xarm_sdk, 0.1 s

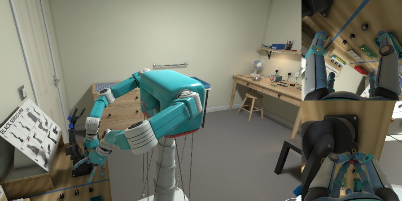R 498 -9 907, 18 -2 -98, -61 78 -13, 9, tips 0 -10 122, 9 0 123, 0 12 123, -13 0 123. L 517 143 934, 57 -6 -82, -82 10 -57, 126, tips 0 73 123, 73 0 123, 0 -73 123, -73 0 123. Base. Camera 504 897 1595, -37 -85 -38, -92 39 0
right.set_servo_cartesian([498.2, -8.7, 907.3, -172.5, 7.4, -141.3])
right.set_gripper_position(58)
right.move_thumb(0.0, -9.6, 121.9)
right.move_index(9.2, 0.0, 123.0)
right.move_middle(0.0, 12.4, 122.7)
right.move_ring(-12.7, 0.0, 122.8)
left.set_servo_cartesian([517.2, 143.4, 933.5, -145.3, 0.2, -96.6])
left.set_gripper_position(850)
left.move_thumb(0.0, 72.8, 123.1)
left.move_index(72.8, 0.0, 123.4)
left.move_middle(0.0, -72.8, 123.1)
left.move_ring(-72.8, 0.0, 123.1)
base.move(0.0, 0.0, 0.0)

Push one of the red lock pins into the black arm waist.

right.set_servo_cartesian([498.0, -9.4, 901.8, -172.5, 7.4, -141.2])
right.set_gripper_position(0)
right.move_thumb(-1.0, -4.5, 119.2)
right.move_index(-1.1, 2.0, 117.7)
right.move_middle(-3.0, -3.6, 112.7)
right.move_ring(5.2, 2.0, 112.0)
left.set_servo_cartesian([517.3, 143.6, 933.5, -145.3, 0.2, -96.6])
left.move_thumb(0.0, 72.7, 123.1)
left.move_index(72.7, 0.0, 123.5)
